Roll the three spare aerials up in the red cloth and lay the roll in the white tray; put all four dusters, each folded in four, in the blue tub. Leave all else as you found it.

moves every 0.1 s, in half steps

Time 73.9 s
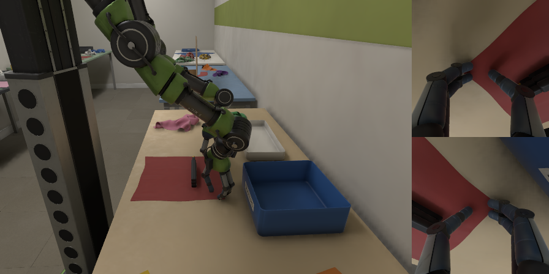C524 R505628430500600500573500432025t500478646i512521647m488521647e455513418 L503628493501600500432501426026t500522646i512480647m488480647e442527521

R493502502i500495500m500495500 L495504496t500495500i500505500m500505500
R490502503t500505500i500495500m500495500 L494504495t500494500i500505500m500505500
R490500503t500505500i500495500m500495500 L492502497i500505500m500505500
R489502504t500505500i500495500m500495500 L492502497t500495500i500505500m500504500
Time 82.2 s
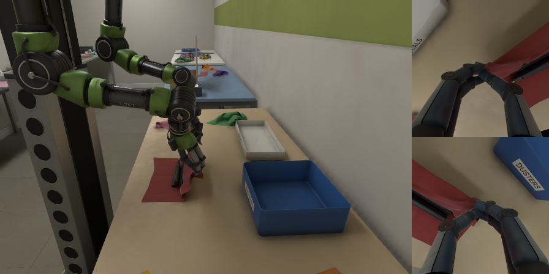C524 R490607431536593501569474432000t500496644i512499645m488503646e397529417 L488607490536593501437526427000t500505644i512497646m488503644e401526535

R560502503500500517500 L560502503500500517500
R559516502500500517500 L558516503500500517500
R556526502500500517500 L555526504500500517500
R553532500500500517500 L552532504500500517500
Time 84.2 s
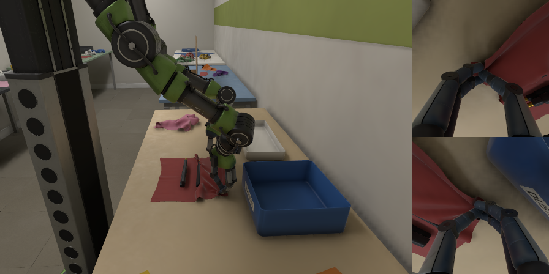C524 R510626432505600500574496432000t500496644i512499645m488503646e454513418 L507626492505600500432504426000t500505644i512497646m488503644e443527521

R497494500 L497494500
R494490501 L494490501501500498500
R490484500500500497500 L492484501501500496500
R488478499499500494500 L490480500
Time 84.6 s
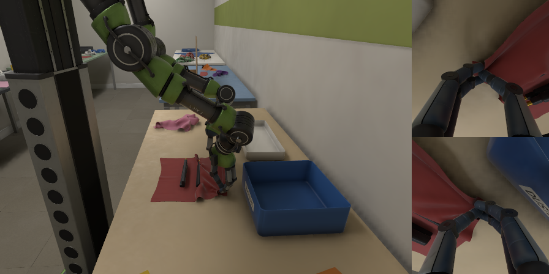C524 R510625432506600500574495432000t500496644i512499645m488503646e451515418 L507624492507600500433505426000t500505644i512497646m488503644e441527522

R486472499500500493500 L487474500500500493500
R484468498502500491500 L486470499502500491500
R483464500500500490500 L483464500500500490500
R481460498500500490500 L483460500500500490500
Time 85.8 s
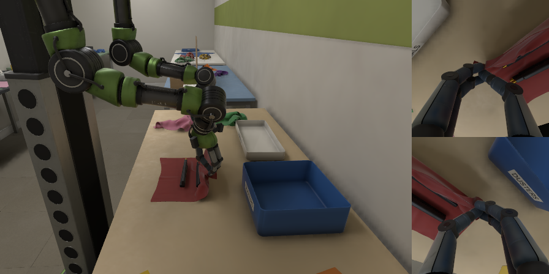C524 R500608431524597501572483432000t500496644i512499645m488503646e417528418 L497608491524597502434517427000t500505644i512497646m488503644e417529528

R466470499500500490500 L467470500498500489500
R466470499500500490500 L466470499500500490500
R468472499500500490500 L468472499501500488500
R471474498500500490500 L471474498500500490500
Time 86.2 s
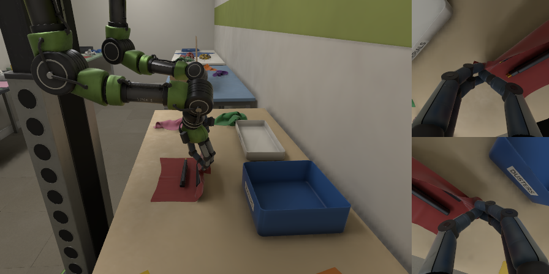C524 R495603431529596501570479432000t500496644i512499645m488503646e407529417 L492603491530595501436521427000t500505644i512497646m488503644e408528531

R476478499500500490500 L476478499502500491500
R478482499 L478482499500500493500
R483486500499500494500 L484486501
R488488499 L487490500
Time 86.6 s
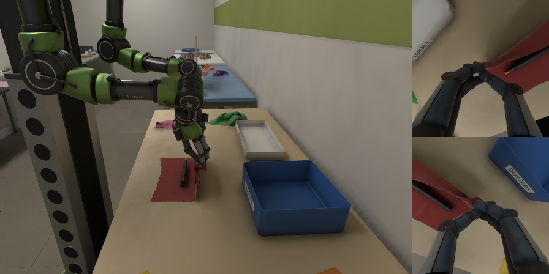C524 R492600431533594501570476432000t500496644i512499645m488503646e401529417 L489600491533594502436524427000t500505644i512497646m488503644e403527533

R493492500500500497500 L493492500500500497500
hold
L497498500
hold
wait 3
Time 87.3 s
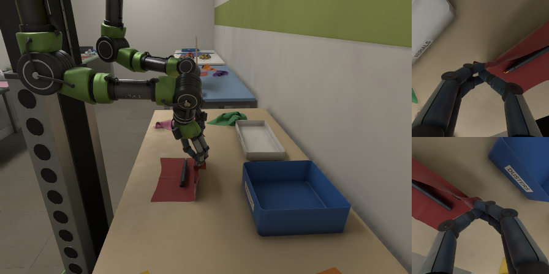C524 R491599431534594501569476432000t500496644i512499645m488503646e399529417 L489600491534594502437524427000t500505644i512497646m488503644e402526534

L496500502
hold
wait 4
R502504501 L503502500499500502500
R507508500500500503500 L507508500500500503500
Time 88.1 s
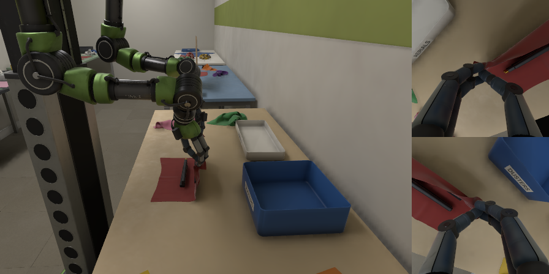C524 R491600431534594501569476432000t500496644i512499645m488503646e399529417 L489600491534594501436524427000t500505644i512497646m488503644e402526534

R514516501501500506500 L516514502501500506500
R522520501501500508500 L522520501500500507500
R532528501499500512500 L532526501500500510500
R536532502498500513500 L536534502499500514500
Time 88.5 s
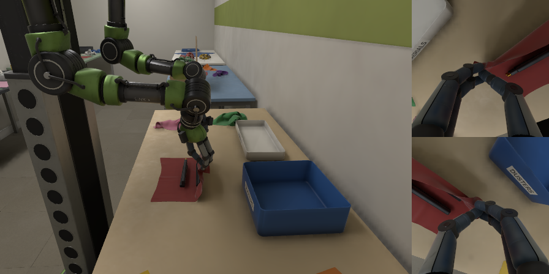C524 R495604431529596501571479432000t500496644i512499645m488503646e406529417 L493604491529596501435521427000t500505644i512497646m488503644e407527531

R542538501499500514500 L542538501499500514500
R543542503501500516500 L544540501500500517500
R546546502500500517500 L544544501500500517500
R543548503498500519500 L544546501500500517500
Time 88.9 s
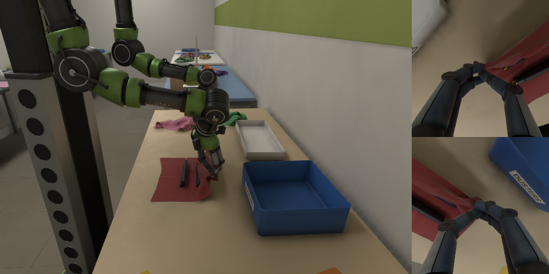C524 R503611432520598501572486432000t500496644i512499645m488503646e420527418 L500611491520598501434514427000t500505644i512497646m488503644e419529527

R538552503498500519500 L537552500498500519500
R530554503500500520500 L530554500500500520500
R523552502498500519500 L524552501500500520500
R519548502498500519500 L520548500498500519500
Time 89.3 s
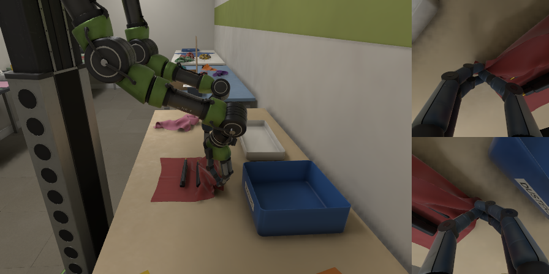C524 R508620432509600500573493432000t500496644i512499645m488503646e438522418 L505620491509600501432506427000t500505644i512497647m488503644e434528523

R516544502499500514500 L513542500498500516500
R509534502500500513500 L507536500499500512500
R500522500500500510500 L504526501500498510500
Re603420503 L502518501
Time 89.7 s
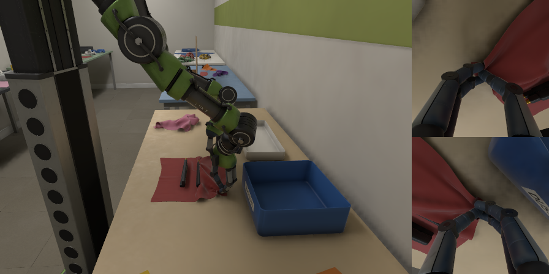C524 R510626432502600500574498432000t500496644i512499645m488503646e458511419 L507626491501600500432501426000t500505644i512497647m488503644e444527521

R491500498 L500510500
L497504500500500503500
hold
hold
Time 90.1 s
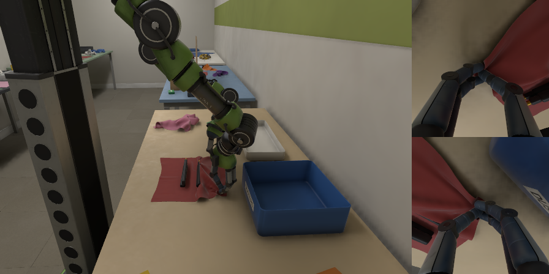C524 R509626432501600500574499432000t500496644i512499645m488503646e468503419 L507627491500600500432500426000t500505644i512497647m488503644e446526520

hold
hold
Rt500521487i500487492m500483490e488510499 L500500500t500479487i500519489m500512492
R497496498t500505495i500502498m500497496 L500500503t500494495i500504495m500497498
R498496496t500487501i500518502m500514500e477520498 L502500504t500512500i500486499m500481502
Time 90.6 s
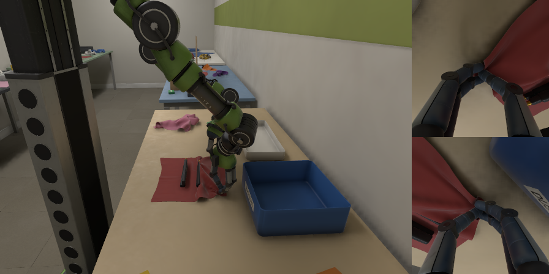C524 R509626432501600500574499432000t500496643i512500645m488503646e467503419 L507627491500600500432500426000t500505644i512497646m488501644e447526520

Rt500480502i500517501m500516500e480520497 Lt500519502i500485500m500476503
R498496496t500479503i500518502m500520502 L502498504t500522503i500479501m500481503
R498494496t500488501i500513501m500512501e504496498 L502498504t500513502i500487501m500488501
Rt500496501i500508501m500506501e511490498 L502498504t500504500i500493500
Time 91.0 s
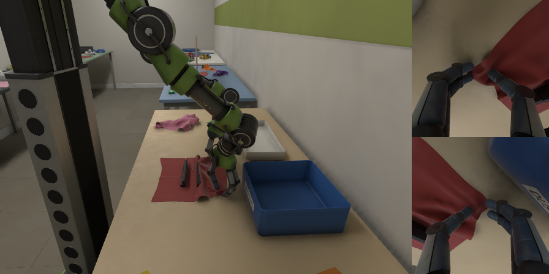C524 R509626431501600500574499432027t500476645i512519646m488521646e464506419 L507627492499600500433500426029t500525645i512478646m488480646e448526520

L502498504i500499500
Lt500499500
hold
hold
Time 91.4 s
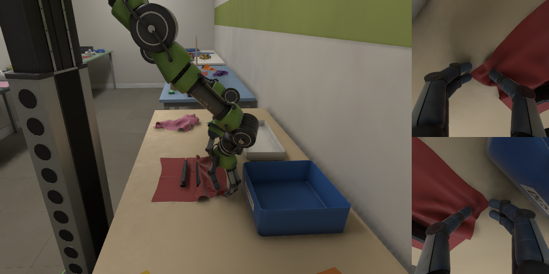C524 R510626431501600500574499432030t500476646i512523647m488523647e466504418 L508627493499600500432500426030t500524645i512477646m488477646e448525521

hold
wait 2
R497492500500498500500t500503499i500498500m500498500e462534501 L497490500500498500500t500492500i500507500m500508500
R492482501500494500500t500507498i500495499m500495499e424562501 L496480499500494500500t500497499i500501500m500502500
R486470502500490500500t500503499i500498499m500498499 L493468500500488500500t500488496i500508498m500509498
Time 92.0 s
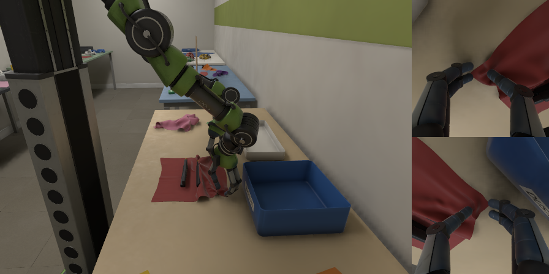C524 R510625431501600500574499433026t500478645i512521647m488521647e461509418 L508626493499600500433500426022t500520645i512480646m488481646e447526521

R480460503498486499500t500499500i500499500m500499500 L489460502500484500500t500495500i500504500m500505500
R478456506498482499500i500501501 L487458500500478500500t500498501m500504500
R477458508498478499500t500498501m500501501 L483462500500474500500t500500502i500502501m500503501
R476470512500474500500 L480474500500470500500t500501500m500499500
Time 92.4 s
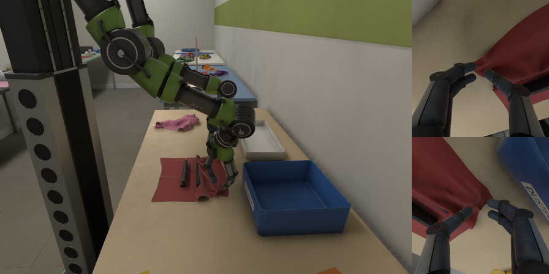C524 R507619432501600499580499440026t500478645i512521647m488521646e447518419 L506620493499600500442500419014t500516645i512484646m488486646e440527522

R476482515500472500500 L476484499500468500500t500489496i500508497m500508497
R476490519500470500500 L472490497500466500500t500499500i500502500m500501500
R476494522500470500500 L471492496500466500500t500494498i500505499m500505499
R473496522500470500500 L471494496500466497500t500504503i500499502m500498502
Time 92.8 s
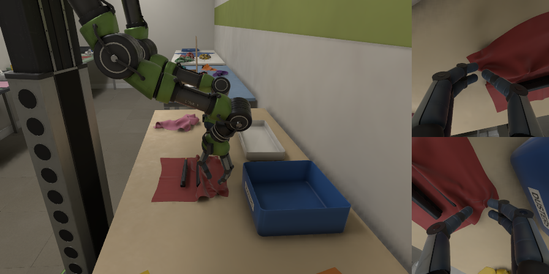C524 R503617435501600499589499454026t500478646i512521647m488521647e442520421 L502618492499600500458500409006t500511644i512488645m488489645e432529524

R476496522500470500500 L470494497500466497500t500496499i500503499m500503499
R476496522500470500500 L470494497500466500500t500504502i500498501m500498501
R476496522500470500500 L472494497500466500500m500498501
R474496521500470500500 L472496497500466500500
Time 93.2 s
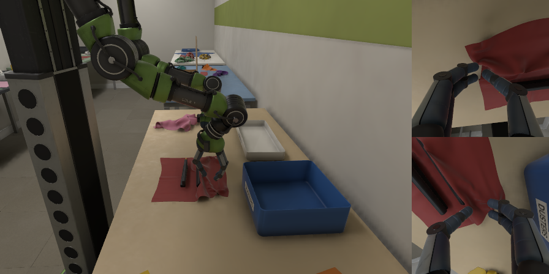C524 R499616439501600500596499470026t500478646i512521647m488521647e439521423 L498617492500600500477500403007t500512645i512488646m488489646e423529526

R474496521500470500500 L471496496500466500500
R474496521500470500500 L471494496500466500500
R474496521500472500500 L471494496500468500500
R476496519499474502500 L472494497500470500500
